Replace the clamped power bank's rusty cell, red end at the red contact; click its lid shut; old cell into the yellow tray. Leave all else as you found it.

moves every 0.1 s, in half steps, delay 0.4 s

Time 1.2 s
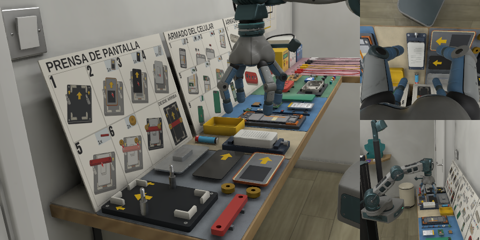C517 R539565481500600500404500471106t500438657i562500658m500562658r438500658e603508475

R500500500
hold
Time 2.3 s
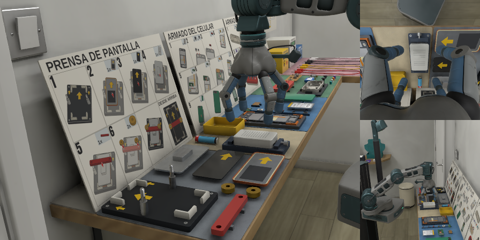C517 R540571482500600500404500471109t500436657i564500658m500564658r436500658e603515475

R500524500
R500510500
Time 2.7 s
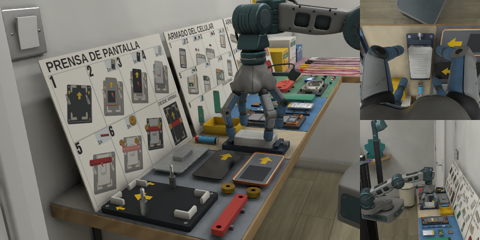C517 R540581482500600500404500471109t500436657i564500658m500564658r436500658e601525474

Rt500506500i494500500m500494500r506500500
Rt500512500i488500500m500488500r512500500
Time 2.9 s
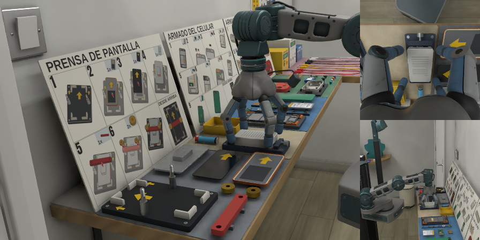C517 R540583482500600500404500471109t500436657i564500658m500564658r436500658e601527474

Rt500512500i488500500m500488500r512500500
Rt500512500i488500500m500488500r512500500
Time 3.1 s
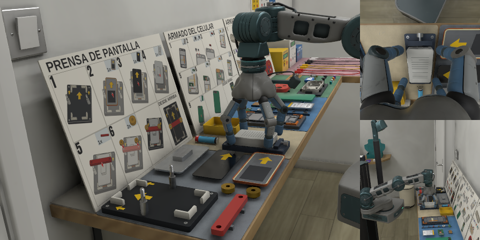C517 R540583482500600500404500471109t500436657i564500658m500564658r436500658e601527474

Rt500503499i495500499m500495499r505500499
Rt500511498i483500497m500482497r516500497
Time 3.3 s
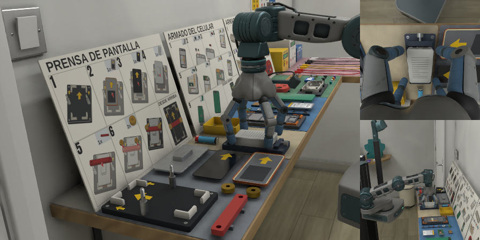C517 R540583482500600500404500471098t500442657i559500658m500559658r441500658e601527474

Rt500519495i470500492m500470492r528500492
Rt500521495i467500491m500467491r531500491
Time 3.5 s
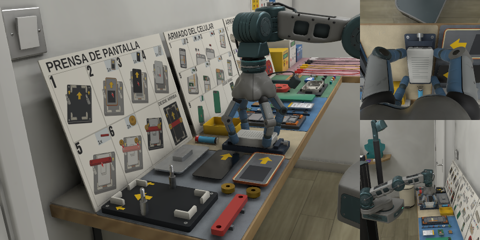C517 R540583482500600500404500471088t500448658i554500658m500554658r447500658e601527474

hold
hold
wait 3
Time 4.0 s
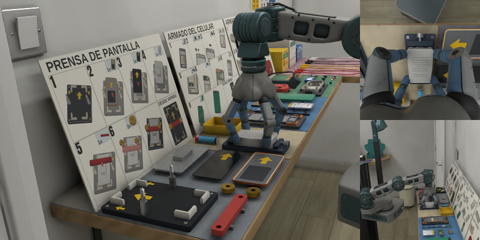C517 R540583482500600500404500471084t500449657i552500657m500552657r449500657e601527474

R500496500
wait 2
R500492500
R500486500
R500482500
R500484500
R501474502
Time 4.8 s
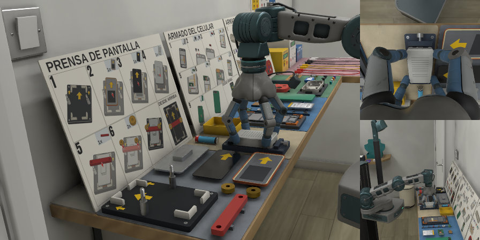C517 R540583482500600500404500471084t500449657i552500657m500552657r449500657e601526474

R505466507
R514470525
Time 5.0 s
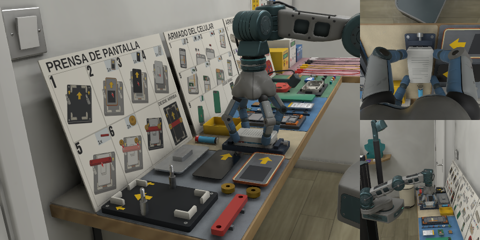C517 R540581482500600500404500471084t500449657i552500657m500552657r449500657e601524474

R524484547
R535500570
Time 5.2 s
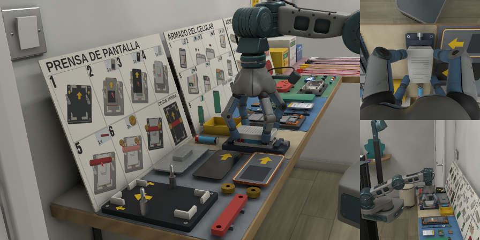C517 R540578482500600500404500471084t500449657i552500657m500552657r449500657e602522474

R542514583
R539530575
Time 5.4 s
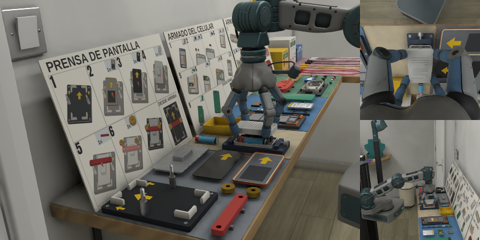C517 R540575483500600500404500471084t500449657i552500657m500552657r449500657e603519475

R531542559
R516548532
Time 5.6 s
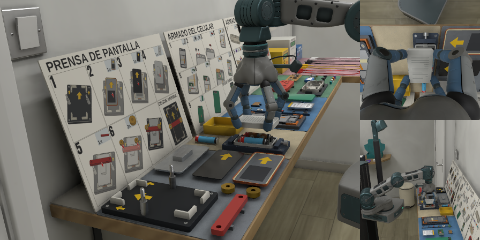C517 R544574491500600500404500471084t500449657i552500657m500552657r449500657e605518478

R507548512e503548497
R501538502
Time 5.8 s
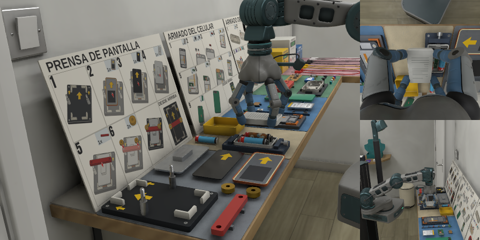C517 R548576498500600500404500471084t500449657i552500657m500552657r449500657e608521482

R499522498
R500510500
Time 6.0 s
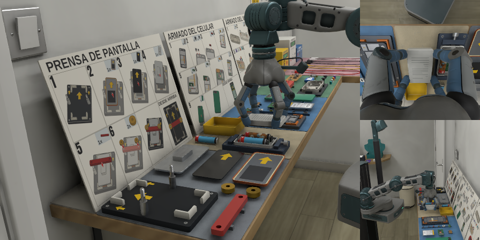C517 R551582504500600500404500471084t500449657i552500657m500552657r449500657e609526484

hold
hold
